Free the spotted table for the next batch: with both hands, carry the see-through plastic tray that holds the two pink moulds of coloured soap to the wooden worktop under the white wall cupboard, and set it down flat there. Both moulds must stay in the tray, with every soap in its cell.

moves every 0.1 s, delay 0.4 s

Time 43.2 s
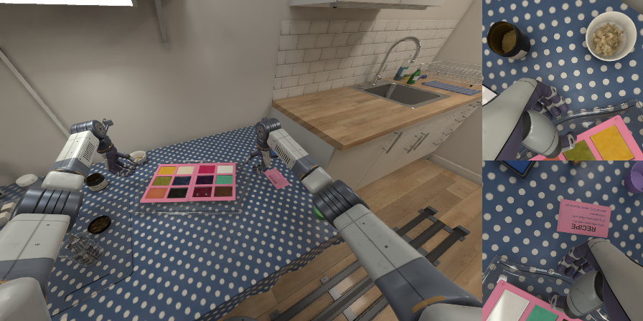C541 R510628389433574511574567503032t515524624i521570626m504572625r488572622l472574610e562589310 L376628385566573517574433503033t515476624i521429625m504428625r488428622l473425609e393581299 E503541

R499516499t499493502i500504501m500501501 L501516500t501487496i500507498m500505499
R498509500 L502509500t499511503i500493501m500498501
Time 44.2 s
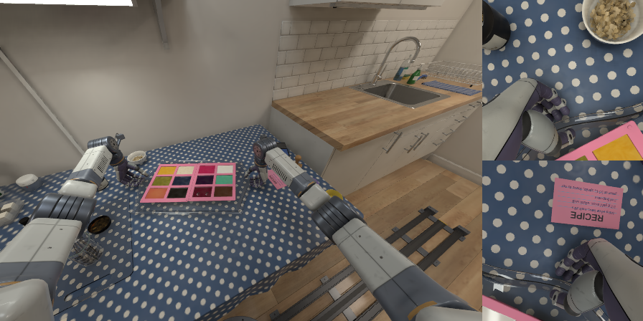C541 R508644385434574514574567501022t515528624i521565625m504566625r488566622l472568610e562598306 L380644384566574514574433501022t515471624i521434625m504435625r488434622l473432609e396587299 E503541

R500503500t505535483i499480492m500490496 L501503500t505464481i499520492m500511496r500504500l500505500
Rt503521489i499486494m500494497 Lt504471483i499518492
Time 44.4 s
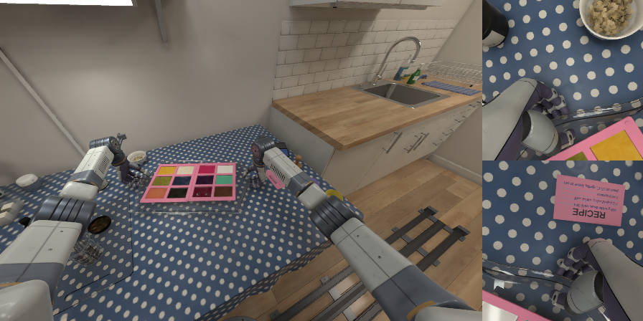C541 R506644385434574514574567501022t515528624i521565625m504566625r488566622l472568610e560598306 L382644384566574514575433501022t515472624i521434625m504435625r488434622l473432609e396588298 E503541

R501502500t504527484i500481492m500494497l501495499e502498501 L500503500t504473484i499518492l501503500
R501503500e502498501 Lt504473485i499519492m500506498r500502500l501504499
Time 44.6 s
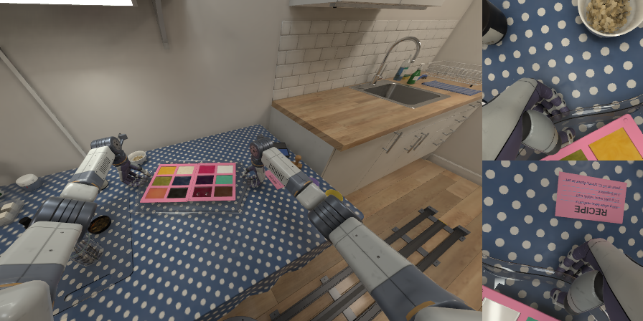C541 R505644385434574514574567501016t515533624i521564625m504565625r488564622l472566610e560598306 L383644384566574514575433501016t515467624i521437625m504436625r488436622l472434609e396589298 E503541

Rt504528484i499480492m500493498r500497500e501499501 L499503500r500502500
hold
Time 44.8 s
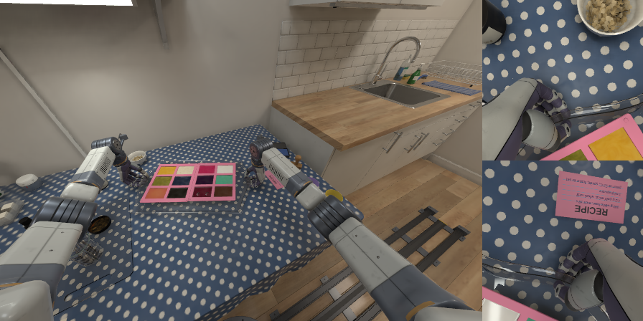C541 R505645385434573514574567501002t516543621i520560624m504559623r488561622l472564610e559598306 L383645384566574514574433501001t516457620i521440624m504441623r488439622l472435609e396589298 E503541

Ri497480491
Rt503529483
